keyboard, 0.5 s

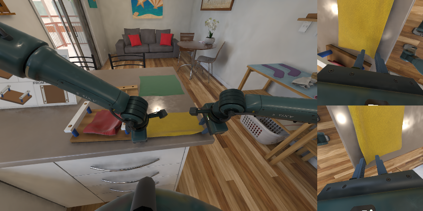R 197 398 330, -5 94 34, -13 -34 93, 30. L -70 398 297, -4 94 34, 11 35 -93, 30. Base. Head -5 40. Camera 1327, 0 64 77, 100 0 0

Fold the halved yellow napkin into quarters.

R> a3 r25 s10 q2 z40 L> d1 r33 s9
